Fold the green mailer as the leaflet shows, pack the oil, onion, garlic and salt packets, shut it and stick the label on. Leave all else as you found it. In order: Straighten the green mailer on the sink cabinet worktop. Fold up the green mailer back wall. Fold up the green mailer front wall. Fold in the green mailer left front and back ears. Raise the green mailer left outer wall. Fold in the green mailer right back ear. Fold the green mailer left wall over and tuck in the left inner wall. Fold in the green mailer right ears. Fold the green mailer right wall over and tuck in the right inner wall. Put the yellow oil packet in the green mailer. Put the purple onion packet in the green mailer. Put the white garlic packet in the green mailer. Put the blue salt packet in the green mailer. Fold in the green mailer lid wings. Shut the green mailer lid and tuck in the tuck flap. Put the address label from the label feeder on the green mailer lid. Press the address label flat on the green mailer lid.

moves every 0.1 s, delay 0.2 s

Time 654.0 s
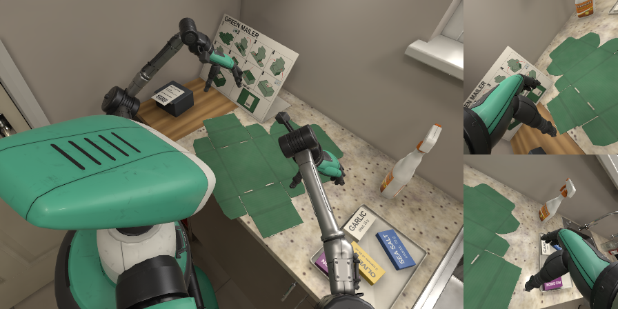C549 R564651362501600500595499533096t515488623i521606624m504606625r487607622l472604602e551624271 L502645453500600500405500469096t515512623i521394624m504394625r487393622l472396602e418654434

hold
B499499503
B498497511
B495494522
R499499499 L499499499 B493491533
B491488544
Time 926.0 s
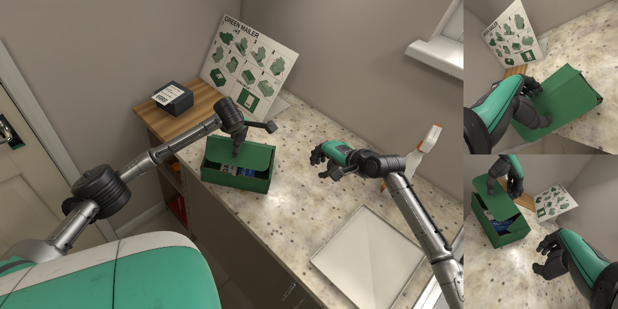C549 R572654376491598517466481592025t515526624i521566625m504567626r487567622l473570609e599621264 L514658396499600494475494403059t515490624i521416625m504416625r488415621l473413609e436634337

hold
hold
Lt500501500r500502500l500502500
R500501501 Lt500497500i500502500m500502500r500506500l500506500
Lt500496499
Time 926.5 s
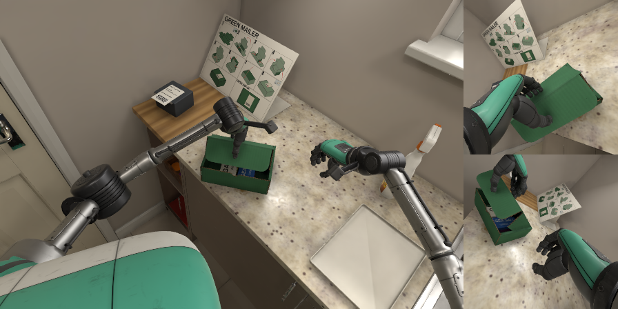C549 R572654376493598516464483592025t515526624i521566625m504567626r487567622l473570609e599620264 L514658396499600494475494403059t515490625i521416626m504416625r488415621l473413609e436634337

R500501500 Lm500501500
hold
Lt500499500
Li500501500
L499502499501499500500t500496500i500503500m500502500
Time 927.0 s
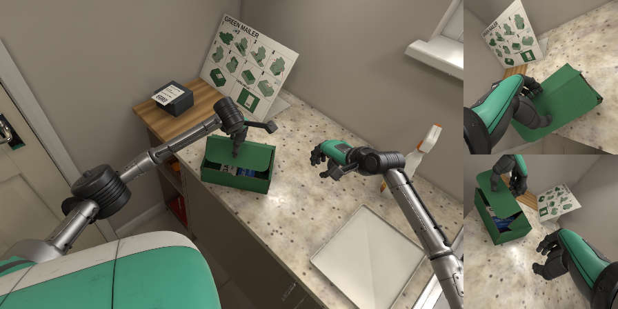C549 R572655376493598516464483592025t515526624i521566625m504567626r487567622l473570609e599620264 L514658396499600494475494403058t515490624i521416626m504416625r488421621l473419609e436634337

L499504498505498499500
L499506496508498499500t501493500i500504500m500504500r500502500l500502500
L499507496508498499500i500504500m500504500r500503500l500503500
L500507496508498498500t501494500i500505500m500505500e489507499
L500507497508498498500t501494499m500505499r500503500l500502500
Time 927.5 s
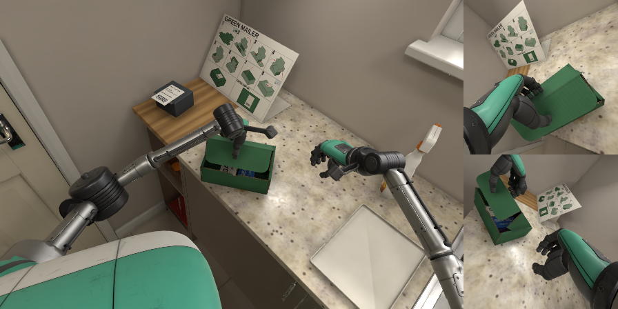C549 R572655376493598516464483592025t515526624i521566625m504567626r487567622l473570609e599620264 L514659396500600501477501403056t515488624i521417626m504417625r488421621l473419609e434636337

L500506497508499498500i500504499m500505499l500502500
L499505498508499498500t501494499i500504499r500502500l500502500
L500505499509499498500t501494500i500504500m500505500r500501500l500502500
L500505499509500499500t501494500l500502500
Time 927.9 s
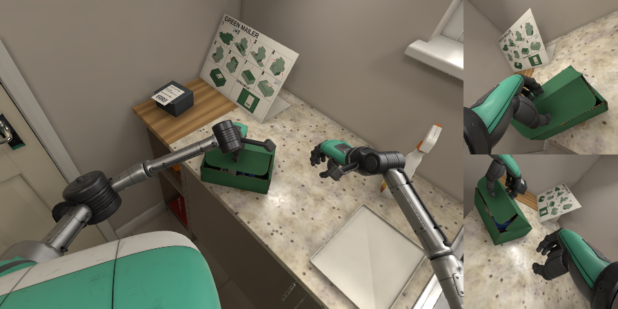C549 R572655376493598516464483592025t515526624i521566625m504567626r487567622l473570609e599620264 L514662395503599513479513403050t515486624i521420626m504420625r488424621l472422609e430640336

L500505499508500499500t501494500i500503500m500504500r500501500l500502500
L500505500508500498500t501494500i500504500m500504500l500503500
L500505500509500498500t501494499i500504499m500504499
L500505500509500498500l500502500
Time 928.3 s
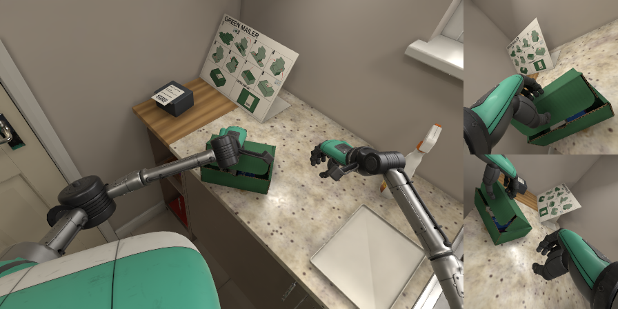C549 R572655376493598516464482592025t515526624i521566625m504567626r487567622l473570609e599620264 L514664395505596527480527406044t515483624i521423625m504423625r488426621l472425609e426643335

L500506500508500498500t501497500
L500506499508500499500t501499500i500501500m500501500
L499507499509500499500t501500500i500500501
R501500501 L499509497509500498500t501500500
